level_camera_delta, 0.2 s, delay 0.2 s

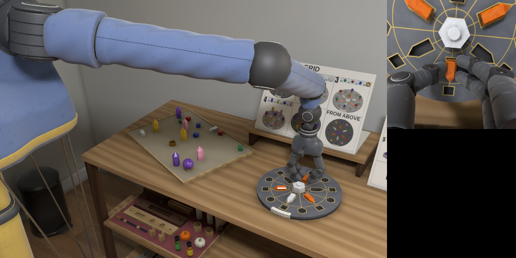R 348 943 1289, 0 100 -1, -82 0 57, 13, tips 0 -19 176, 15 17 178, -15 17 178. Base. Camera 981, -3 48 87, 100 7 0

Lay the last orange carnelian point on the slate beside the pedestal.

R499500500500500500504t500497500i500503500m500503500
